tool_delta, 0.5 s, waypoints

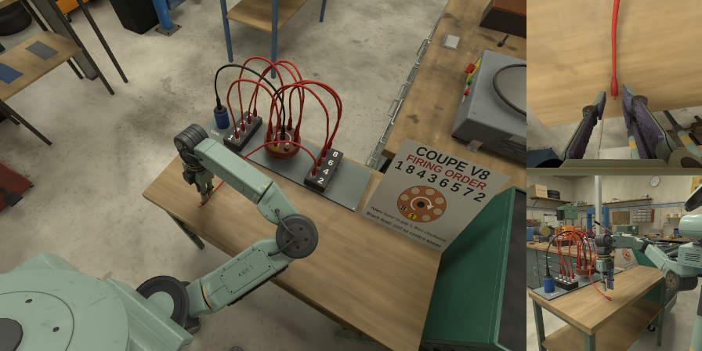R -214 779 397, -8 99 -10, 75 0 -66, 27. Base. Camera 851, -1 86 51, 100 1 0

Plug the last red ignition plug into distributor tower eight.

R509500547500491496500 B500500500
